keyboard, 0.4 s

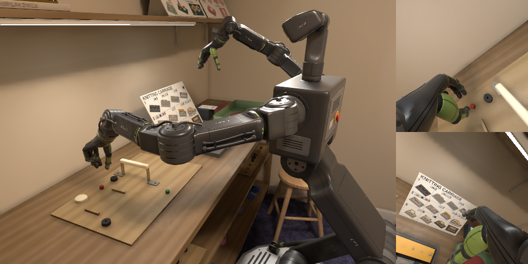R 52 189 1362, 0 100 0, -80 0 59, 96, tips 15 -12 123, 21 106 124, 4 106 125, -13 107 122, -28 104 102. L -360 469 866, 1 100 0, 90 0 -43, 26, tips 15 -26 125, 24 -67 125, 6 -68 125, -10 -40 66, -22 -39 60. Base. Camera 574, -1 37 93, 100 1 0

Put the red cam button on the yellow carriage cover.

L> a10 f48 s10 x1
